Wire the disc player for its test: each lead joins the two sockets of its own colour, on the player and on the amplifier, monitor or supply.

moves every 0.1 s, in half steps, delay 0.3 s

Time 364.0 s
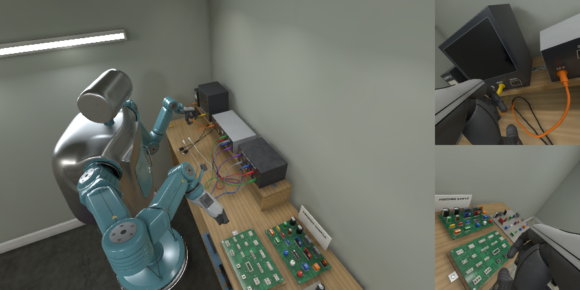C539 R491681369515598514568500427011t517528606i518566608m507543574e443622313 L451700556523597495442509419015t517474607i517431608m506456574e388708512

L484552440489594503500e461488529
L481552443491590503500e457478547
L476552450492584506500e457468560
L472550457492578506500e468468559
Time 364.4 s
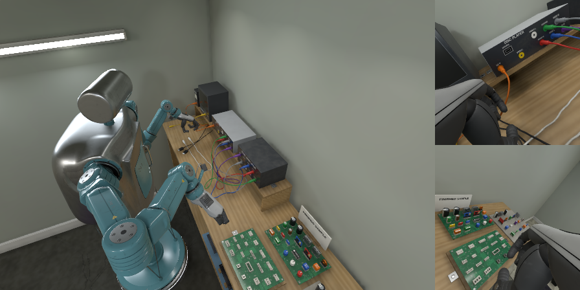C539 R491682369515598514568500427011t517528606i518566608m507543574e443623313 L448709541512596475403505475015t517474607i517431608m506456574e375708514

L471546465494570506500e481470553
L471540472496558505500e484468548
L473532479497542503500e486476531
L475524486497526503500
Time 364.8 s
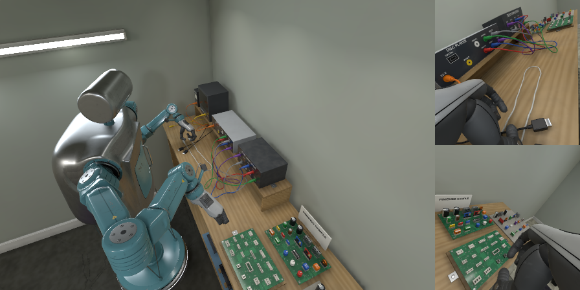C539 R491682369515598514568500427011t517528606i518566608m507543574e443623313 L442719531491595470406502533015t517474607i517431608m506456574e367702524

L485514493
hold
hold
hold
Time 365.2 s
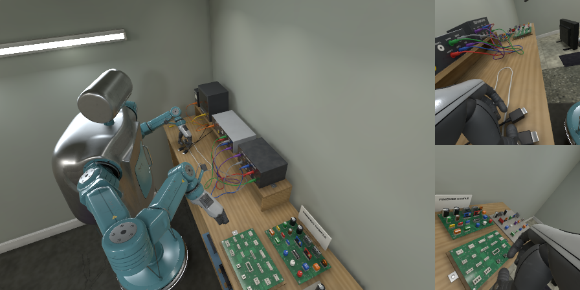C539 R491681369515598514568500427011t517528606i518566608m507543574e443622313 L436725527481594472418501558015t517474607i517431608m506456574e364698531

L512514483504496506500
L521526469508494509500
L517528474
L508524488501498503500
L503516497
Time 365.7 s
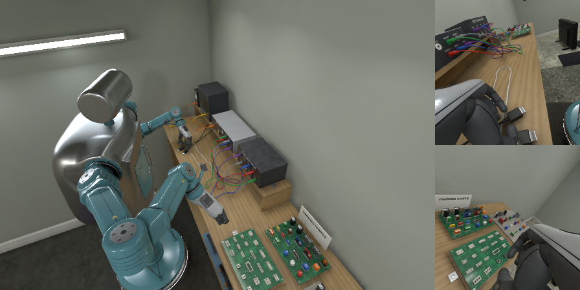C539 R491681369515598514568500427011t517528606i518566608m507543574e443622313 L437726526479594473418499557015t517474607i517431608m506456574e364698531

L503508497
L504504493
L504502487
L506502481
